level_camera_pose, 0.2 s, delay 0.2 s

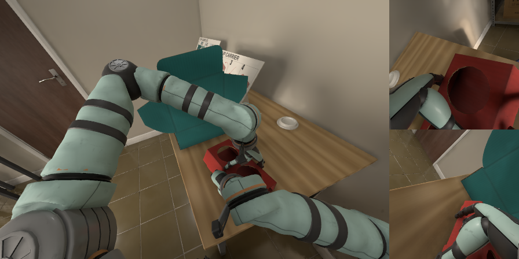R 24 428 181, 14 99 8, -45 -1 90, 61, tips 15 -11 103, 15 89 104, 6 37 62. L 96 404 231, -40 91 -5, -91 -40 -10, 81, tips 13 20 99, 17 -100 98, 4 -98 101. Base. Head 34 29. Camera 1247, -10 66 74, 99 16 0
R506607295514599508455499590061t500500500i500500500m500500500 L524601308460591495409460490081t500500500i500500500m500500500 B500500500 E500500

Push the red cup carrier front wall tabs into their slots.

R508607297538591520456499590060t496501500i496501499m500500499 L524601308460592495409460490081t501498501i501504502
